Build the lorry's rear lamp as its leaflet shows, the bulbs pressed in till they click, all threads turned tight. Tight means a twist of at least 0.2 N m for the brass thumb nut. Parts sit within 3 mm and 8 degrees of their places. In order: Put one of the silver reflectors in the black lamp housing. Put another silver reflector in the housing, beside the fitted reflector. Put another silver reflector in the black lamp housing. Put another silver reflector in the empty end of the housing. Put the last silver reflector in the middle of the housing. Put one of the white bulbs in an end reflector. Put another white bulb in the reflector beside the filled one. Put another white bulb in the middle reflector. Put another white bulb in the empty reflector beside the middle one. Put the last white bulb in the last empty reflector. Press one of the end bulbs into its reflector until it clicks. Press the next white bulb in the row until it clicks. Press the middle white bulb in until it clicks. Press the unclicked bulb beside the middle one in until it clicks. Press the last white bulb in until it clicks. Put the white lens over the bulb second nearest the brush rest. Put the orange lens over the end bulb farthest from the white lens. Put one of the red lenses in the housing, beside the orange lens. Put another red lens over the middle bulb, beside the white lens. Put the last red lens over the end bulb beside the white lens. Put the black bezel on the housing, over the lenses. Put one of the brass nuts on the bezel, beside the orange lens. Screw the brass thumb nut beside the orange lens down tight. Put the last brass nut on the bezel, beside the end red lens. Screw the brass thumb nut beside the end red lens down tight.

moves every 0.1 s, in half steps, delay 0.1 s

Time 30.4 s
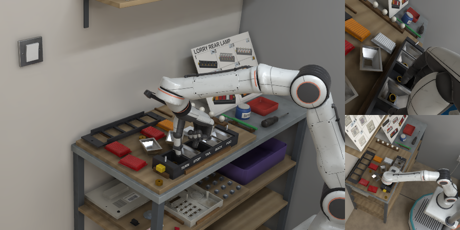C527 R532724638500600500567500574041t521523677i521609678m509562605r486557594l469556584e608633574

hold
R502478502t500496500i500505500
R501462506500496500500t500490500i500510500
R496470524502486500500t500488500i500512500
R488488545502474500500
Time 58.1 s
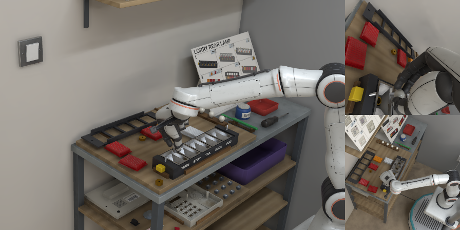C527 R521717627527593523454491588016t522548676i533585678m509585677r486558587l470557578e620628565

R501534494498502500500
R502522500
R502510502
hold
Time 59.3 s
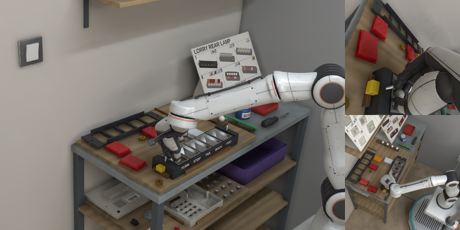C527 R521726625527594522455493589016t522548676i533585678m509585677r486558587l470557578e618629565

hold
Rt500501500m500499500
Rt499500500m500499500
Rt500499500i500501500m500501500
Rt500499500
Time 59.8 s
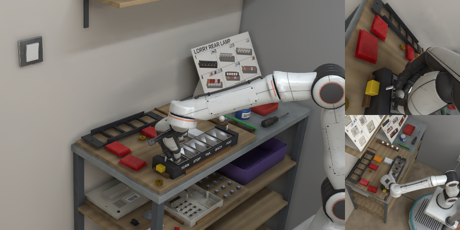C527 R521726625527594522455493589017t522547676i533585678m509586678r486558587l470557578e618629565

hold
Ri500501500
hold
hold
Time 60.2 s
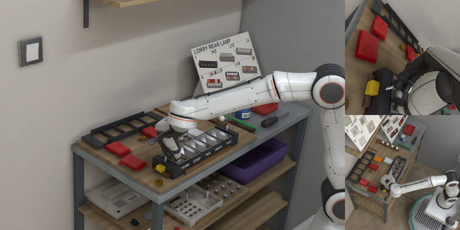C527 R521726625527594522455493589019t522546676i533586678m509586678r486558587l470557578e618629565

R504476504t500498500i500502500m500503500
R507456513t500497500
R511464547500498500500i500503500m500503500r500500503l500500502
R516488583500496500500t500498500r500498504
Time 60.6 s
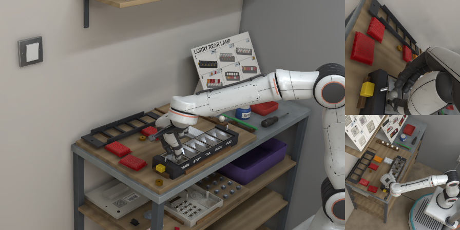C527 R521720627527594522455492589023t521544676i533588678m509589678r486558587l470557578e620628566

R520500603500494500500i500502500r500498504l500500502
R520500604502494500500r500500503l500500502
R520500604l500500502
R520502604504496502500r499501502l500500502
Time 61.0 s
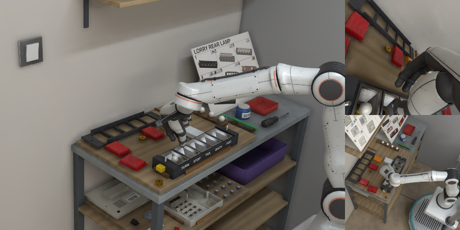C527 R525720646527594522452493587026t521543676i533590678m509590678r486556591l469557581e620628570

R520502604504494502500
R520502603504494502500r500500501l501499501
R521500606504494502500r500500501l501499501
R520500603504494502500l501499501
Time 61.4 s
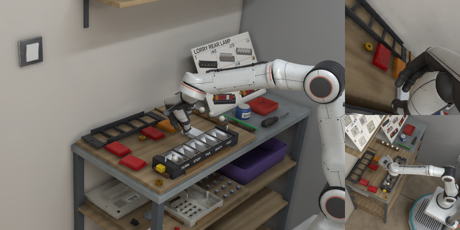C527 R529721670527593524449493586026t521543676i533590678m509590678r486557593l469556583e617630576

R520500604504494502500
R520500604504494502500
R520502604
R520502604504496502500
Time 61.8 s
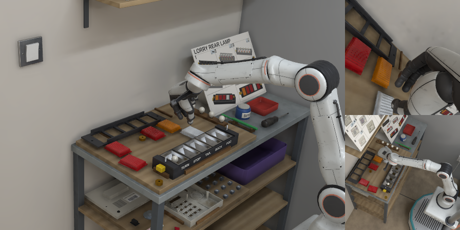C527 R533721692526593526445492583026t521543676i533590678m509590678r486557594l470555584e614634586

R520502604504494502500
R520500604504494502500
R518500603504494502500
R518500603504494502500
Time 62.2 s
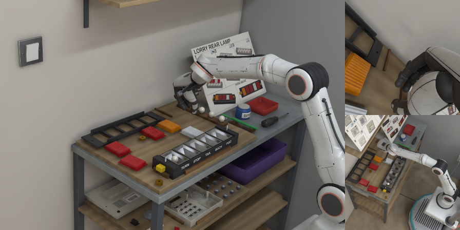C527 R537722718525593528442492581026t521543676i533590678m509590678r486557594l470555584e610642601

R516502583
R512500565504496502500
R509498545
R507498533
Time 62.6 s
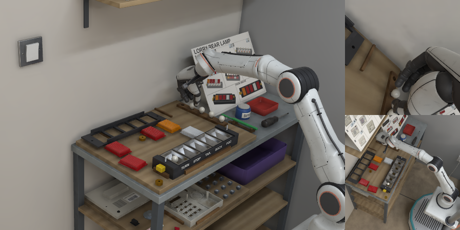C527 R540723735524593529439491579026t521543676i533590678m509590678r486557594l470555584e608649610

R504500516
hold
hold
hold
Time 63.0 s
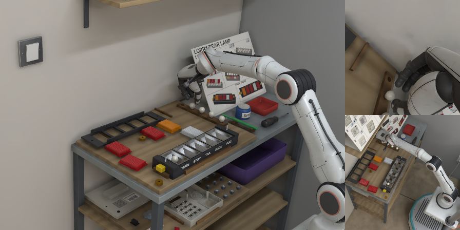C527 R541723739524592530439491579026t521543676i533590678m509590678r486557594l470555584e608650611

R500498500
R500500500
R500514498
R498530496500498502500
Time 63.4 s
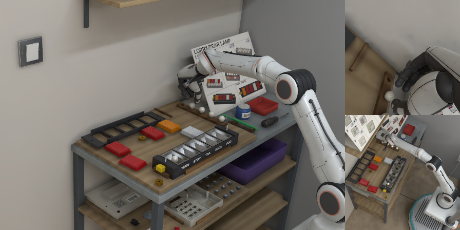C527 R541723739524592530439490579026t521543676i533590678m509590678r486557594l470555584e608650611

R498536498
R502528500
R502514498
R502502498
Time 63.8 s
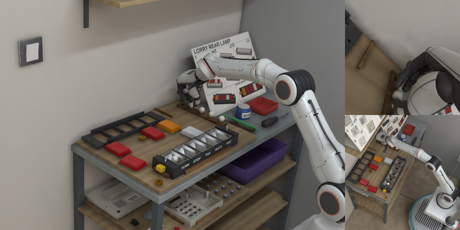C527 R540730739523593530439490578026t521543676i533590678m509590678r486557594l470555584e608651612

hold
hold
Rt500502500i500498500m500498500
Rt500507500i500493500m500492500
Rt500504500i500495500m500497500
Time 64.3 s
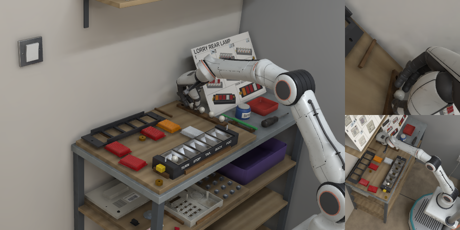C527 R540730738523593530439490578024t521544676i533589678m509589678r486557594l470555584e608651612

Rt500503500i500499500m499499500r500500498l500500499
Rt500502499m499500499r500500496l500501497
Rt500503499i500500499m500497499r500500496l501500496
Rr500500496l501501496
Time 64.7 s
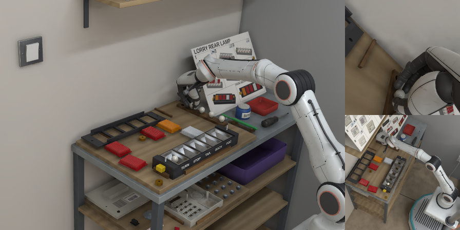C527 R540730738523593530439490578018t522547676i534586678m509587678r486557591l470556582e608651612

Ri500499500r500501497
Rr500501497
Rr500502498l500500499
hold
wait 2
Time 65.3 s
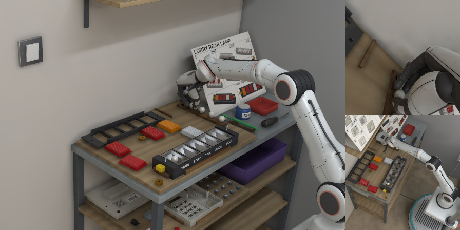C527 R540730738523593530439490578017t522547676i533585677m509586678r486559586l470557578e608651612

hold
R500484498
R500472498
R502462498
R501464490
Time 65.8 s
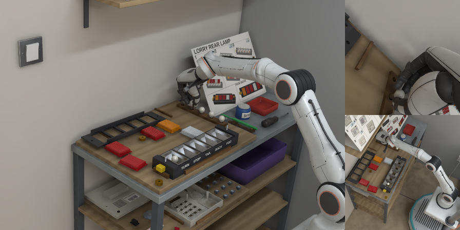C527 R540727738523592530438490578017t522547676i533585677m509586678r486559586l470557578e608651612

R494470462500502500500
R487476431
R481482409502504500500
R482488401
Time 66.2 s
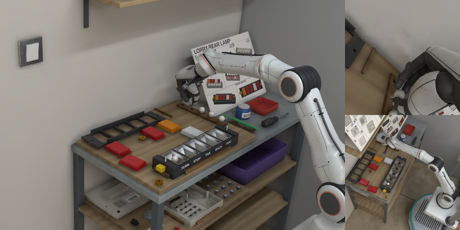C527 R538721728523592531439489579017t522547676i533585677m509586678r486559586l470557578e609645606

R482492399498504498500
R482492401498504498500
R480492399498504498500
R482492399
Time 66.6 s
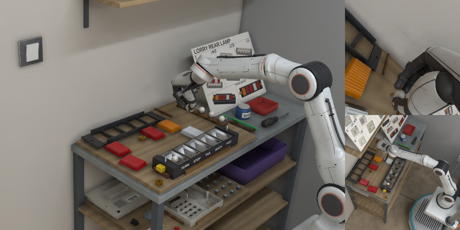C527 R534719707524592531442488580017t522547676i533585677m509586678r486559586l470557578e612637593

R482490399498504498500
R482490401
R482492401498504498500
R482492399
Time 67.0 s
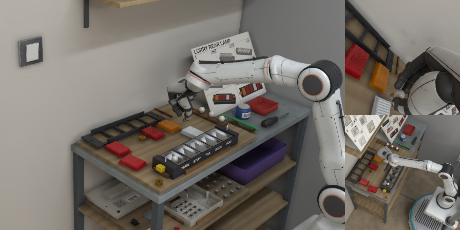C527 R529717686524592531443488582017t522547676i533585677m509586678r486559586l470557578e616632582

R482492399496504498500
R482492401
R483492411498502498500
R487492427498502498500
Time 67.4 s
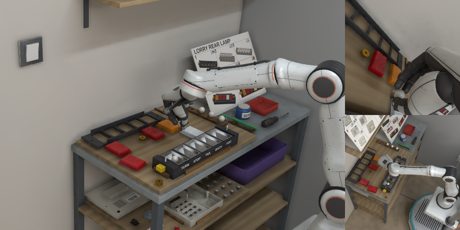C527 R525715662525592530445488583017t522547676i533585677m509586678r486559586l470557578e620629573

R493496448
R497498466498502498500
R498498482t498502500
R499498494
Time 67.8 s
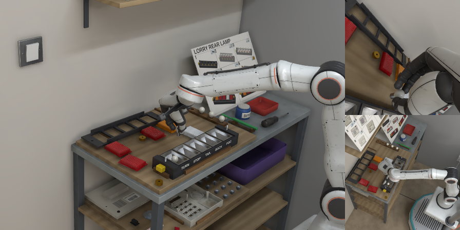C527 R523715654526592530446488583017t522547676i533585677m509586678r486559586l470557578e620628571

hold
hold
R512500479t500504499
R522502456500500498500
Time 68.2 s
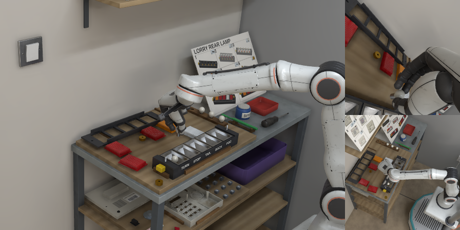C527 R523715654527592529446489584018t520547677i533585677m509586678r486559586l470557578e620629571

R528504437502500496500
R529508433502500496500
R527522443502500496500
R520534460
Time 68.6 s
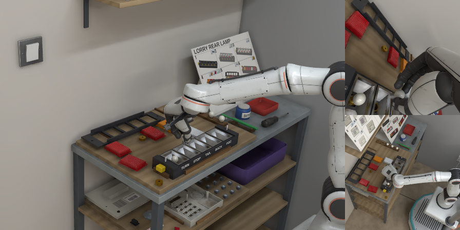C527 R529716641528591531446489583017t521547677i533585677m509586678r486559586l470557578e626627566

R512540479
R505536491
R502524500
R502510502
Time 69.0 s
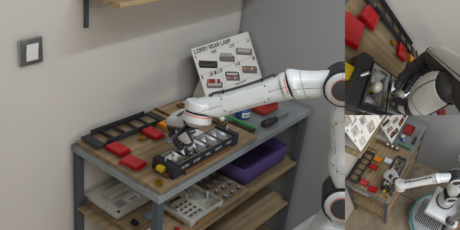C527 R531724636529591531446489583017t521547677i533585677m509586678r486559586l470557578e626627565

R502504500
R502502500
R502502500
hold
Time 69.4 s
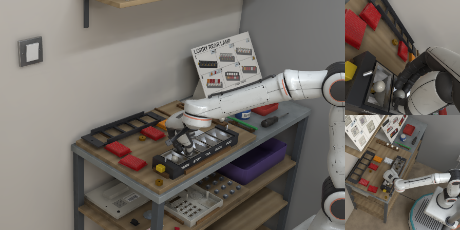C527 R531726637530591530446490583017t521547677i533585677m509586678r486559586l470557578e625627566

R502502500
R502502500
hold
hold
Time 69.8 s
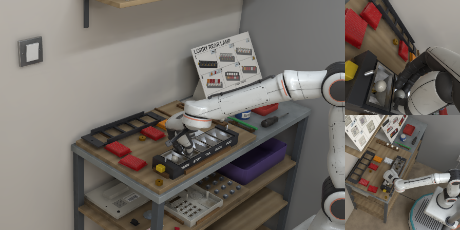C527 R531726636530591530446490583017t521547677i533585677m509586678r486559586l470557578e625627566

Rt501502499
Rt500501500m500499500
Rt500499500i500501500m500501500
Rt499499500i500502500m500502500
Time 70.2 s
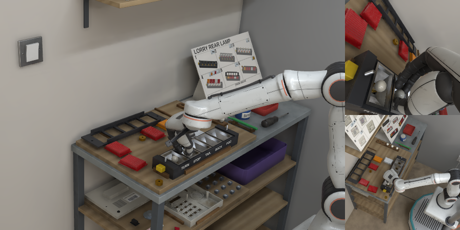C527 R531726636530591530446490583018t521547677i533585677m509587678r486559586l470557578e625627566

Rt499499500i500501500
hold
Rt500499500i500501500r500499503l500500502
Rt501499500r500500503l501498503
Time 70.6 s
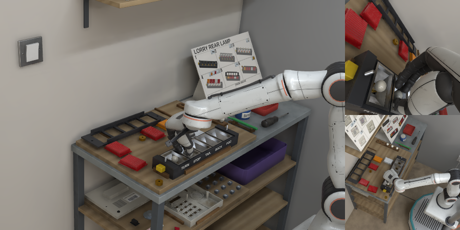C527 R531726636529591530446490583020t520546677i533586677m509588678r486559586l469557578e625627566

Rr500500503l501498504
R502500502i500501501r500500503l500500502
Rl500500502
Rr500499502l500500502
